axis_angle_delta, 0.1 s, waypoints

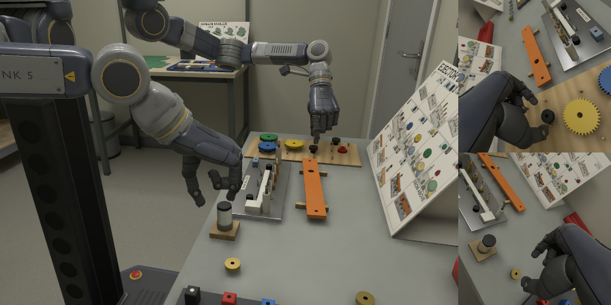R 407 -272 137, 0 0 -100, 86 50 1, 20, tips 15 22 125, 15 71 126, 7 43 74, -10 40 66, -22 39 59. L 560 218 58, 0 -1 -100, -17 98 -1, 22, tips 15 -21 124, 15 -72 126, 6 -44 74, -10 -40 66, -21 -39 59. Base. Camera 545 -718 426, -22 88 -42, 97 24 -2

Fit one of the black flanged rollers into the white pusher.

right position: 0.0 0.0 0.0; thumb: 0.0 0.0 0.0; index: 0.0 0.0 0.0; middle: 0.0 0.1 0.0; ring: 0.0 0.0 0.0; little: 0.1 0.0 0.0
left position: -0.2 -0.1 -1.3; gripper: 2.2; thumb: 0.0 -0.1 0.0; index: 0.0 0.1 0.0; middle: 0.0 0.0 0.0; ring: 0.0 0.0 0.0; little: 0.0 0.0 0.0
base: 0.0 0.1 0.0
